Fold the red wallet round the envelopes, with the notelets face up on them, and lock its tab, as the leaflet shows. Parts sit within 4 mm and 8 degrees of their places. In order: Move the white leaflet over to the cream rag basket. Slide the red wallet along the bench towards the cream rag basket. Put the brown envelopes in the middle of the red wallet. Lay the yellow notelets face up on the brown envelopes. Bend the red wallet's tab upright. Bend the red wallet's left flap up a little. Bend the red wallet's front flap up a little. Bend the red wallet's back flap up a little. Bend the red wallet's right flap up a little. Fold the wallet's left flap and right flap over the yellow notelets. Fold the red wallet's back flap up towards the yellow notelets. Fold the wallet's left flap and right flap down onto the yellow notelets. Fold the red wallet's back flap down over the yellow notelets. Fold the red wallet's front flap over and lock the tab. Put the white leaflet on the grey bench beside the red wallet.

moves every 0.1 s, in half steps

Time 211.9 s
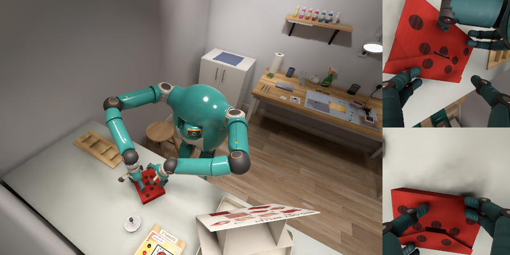C543 R443735380501600498431502572060t500461638i512538639m488538638e408649441 L466726388459586530431449551089t500554646i512448646m488448647e558646358

R506518504
hold
hold
Ri500500499
hold
Li500498501
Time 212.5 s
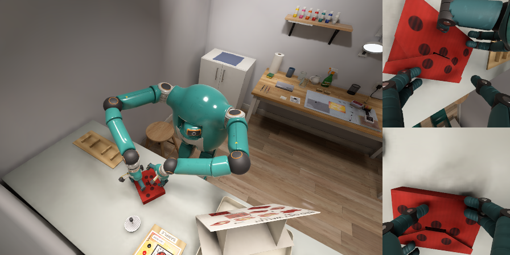C543 R443735380501600498431502572060t500461638i512538638m488538638e408649442 L466726388459586530431449551089t500554646i512448646m488448647e558646358

hold
R504518502
L500504498i500498500
R504518504 L498506498
Ri500500501
L498508500
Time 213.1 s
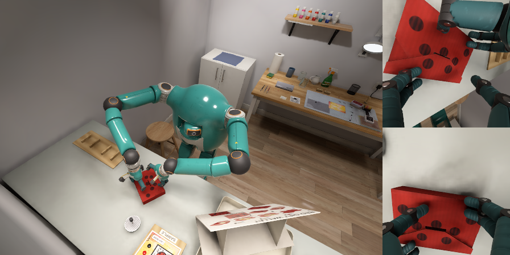C543 R443735380501600498431502572060t500461637i512538638m488538638e408649442 L466726388459586530431449551088t500554646i512448647m488448647e557646358

L498510500
L498512500i500497500
L496512500
L496508500i500496500
L496502500
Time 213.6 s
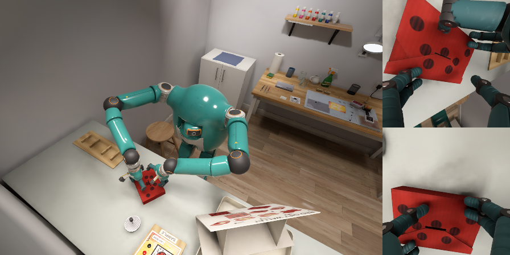C543 R443735381501600498431502572059t500461637i512538638m488538638e408649442 L466726388459586529430450551088t500554646i512449646m488448647e557646358

L498494500i500495500
L498484500
L500480500i500498500
L500482500i500502500
hold
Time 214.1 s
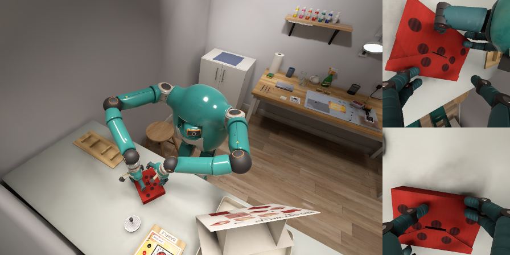C543 R443735381501600498431502572059t500461637i512538638m488538638e408649442 L466723388458586530431449551090t500554646i512446646m488448647e558645358

hold
hold
L506490497i500501500
R502518502 L515474493e518478501
R500514502 L527456490500498500500
